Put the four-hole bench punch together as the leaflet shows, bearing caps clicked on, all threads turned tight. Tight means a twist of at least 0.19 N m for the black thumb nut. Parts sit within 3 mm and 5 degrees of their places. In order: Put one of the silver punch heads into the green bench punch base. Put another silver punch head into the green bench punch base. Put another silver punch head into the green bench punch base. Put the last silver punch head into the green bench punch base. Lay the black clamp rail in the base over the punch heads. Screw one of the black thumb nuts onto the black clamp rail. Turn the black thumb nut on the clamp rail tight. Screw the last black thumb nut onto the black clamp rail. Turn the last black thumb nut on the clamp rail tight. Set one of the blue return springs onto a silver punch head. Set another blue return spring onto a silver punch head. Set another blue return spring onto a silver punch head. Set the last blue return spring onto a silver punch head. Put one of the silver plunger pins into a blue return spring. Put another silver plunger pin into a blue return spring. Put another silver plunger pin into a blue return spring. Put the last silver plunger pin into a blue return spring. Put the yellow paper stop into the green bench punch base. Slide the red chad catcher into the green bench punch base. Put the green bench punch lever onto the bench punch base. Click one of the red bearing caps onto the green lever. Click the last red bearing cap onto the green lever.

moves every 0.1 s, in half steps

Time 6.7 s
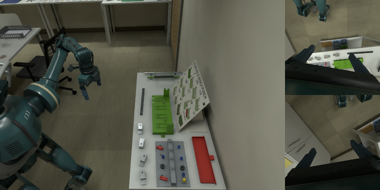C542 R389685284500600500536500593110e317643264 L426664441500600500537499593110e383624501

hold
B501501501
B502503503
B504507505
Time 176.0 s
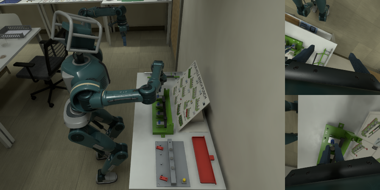C542 R515724506501600500588500548015e497664433 L457664579500600501482499598110e390624608

R500510500
R500510500
R500510500
R500510500
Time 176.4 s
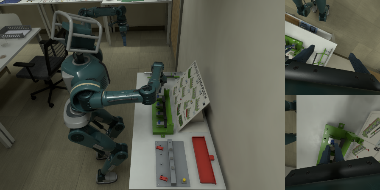C542 R515727506501600500588500548015e497666433 L457664579500600501482499598110e390624608

R500510500
R500510500
R500510500
R500510500
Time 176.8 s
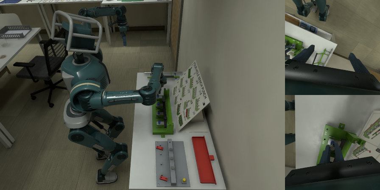C542 R515729506501600500588500548015e497667433 L457664579500600501482499598110e390624608

R500510500
R500510500
R500510500
R500508500
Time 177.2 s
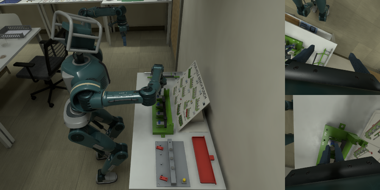C542 R515731506501600500588500548015e497668433 L457664579500600501482499598110e390624608

hold
hold
R500500500500500500510
R500500500500500500509
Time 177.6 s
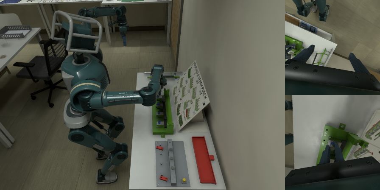C542 R515732506501600500588500548019e497668433 L457664579500600501482499598110e390624608

hold
hold
R500498500
R500482500
R501466493
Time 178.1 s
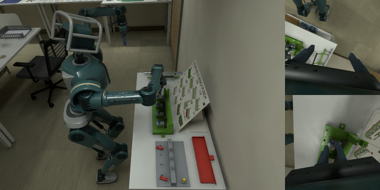C542 R515730506501600500588500548024e497667433 L457664579500600501482499598110e390624608

R503470463
R507484429500500500507
R510490407
R512492399
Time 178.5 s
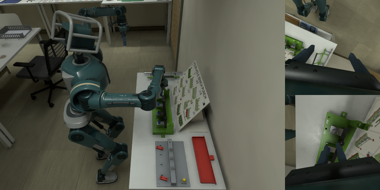C542 R517725492501600500588499548024e496665420 L457664578500600501482499598110e390624608

R510494394
R512494393
R510492394
R512492393
